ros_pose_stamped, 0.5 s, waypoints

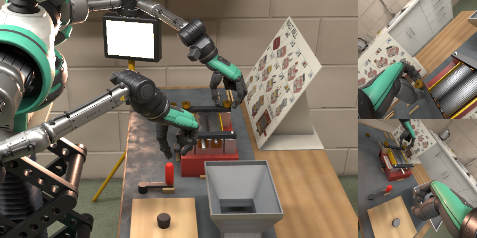R 415 -269 203, 0 0 -100, 82 57 0, 18, tips 15 31 124, 23 63 125, 6 64 125, -10 40 66, -21 39 60. L 570 69 147, 0 -2 -100, -98 18 0, 31, tips 15 -23 124, 24 -69 125, 6 -69 125, -10 -40 66, -21 -39 60. Base. Camera 385 -1299 858, 3 87 -49, 100 -4 0
right_pose: {position: {x: 0.4146, y: -0.2694, z: 0.2028}, orientation: {x: -0.465, y: -0.885, z: 0.001, w: 0.002}}
right_gripper: {position: 0.0178}
right_thumb: {thumb_x: 0.0152, thumb_y: 0.0308, thumb_z: 0.1243}
right_index: {index_x: 0.0234, index_y: 0.0634, index_z: 0.1250}
right_middle: {middle_x: 0.0057, middle_y: 0.0637, middle_z: 0.1250}
right_ring: {ring_x: -0.0101, ring_y: 0.0402, ring_z: 0.0659}
right_little: {little_x: -0.0211, little_y: 0.0388, little_z: 0.0595}
left_pose: {position: {x: 0.5700, y: 0.0688, z: 0.1469}, orientation: {x: 0.638, y: -0.770, z: 0.008, w: 0.009}}
left_gripper: {position: 0.0311}
left_thumb: {thumb_x: 0.0151, thumb_y: -0.0234, thumb_z: 0.1242}
left_index: {index_x: 0.0237, index_y: -0.0694, index_z: 0.1253}
left_middle: {middle_x: 0.0060, middle_y: -0.0695, middle_z: 0.1247}
left_ring: {ring_x: -0.0099, ring_y: -0.0399, ring_z: 0.0658}
left_little: {little_x: -0.0210, little_y: -0.0387, little_z: 0.0599}
base: {forward: 0.0000, left: 0.0000, turn_left: 0.000}

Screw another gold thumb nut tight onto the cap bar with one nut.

right_pose: {position: {x: 0.4141, y: -0.2693, z: 0.2030}, orientation: {x: -0.464, y: -0.886, z: 0.001, w: 0.001}}
right_gripper: {position: 0.0182}
right_thumb: {thumb_x: 0.0152, thumb_y: 0.0313, thumb_z: 0.1243}
right_middle: {middle_x: 0.0063, middle_y: 0.0641, middle_z: 0.1251}
right_ring: {ring_x: -0.0103, ring_y: 0.0399, ring_z: 0.0650}
right_little: {little_x: -0.0216, little_y: 0.0387, little_z: 0.0599}
left_pose: {position: {x: 0.5707, y: 0.0681, z: 0.1468}, orientation: {x: 0.953, y: -0.303, z: 0.001, w: 0.006}}
left_gripper: {position: 0.0210}
left_thumb: {thumb_x: 0.0151, thumb_y: -0.0284, thumb_z: 0.1242}
left_index: {index_x: 0.0237, index_y: -0.0634, index_z: 0.1253}
left_middle: {middle_x: 0.0060, middle_y: -0.0655, middle_z: 0.1247}
left_ring: {ring_x: -0.0099, ring_y: -0.0399, ring_z: 0.0656}
left_little: {little_x: -0.0207, little_y: -0.0386, little_z: 0.0600}
base: {forward: 0.0003, left: -0.0001, turn_left: 0.000}
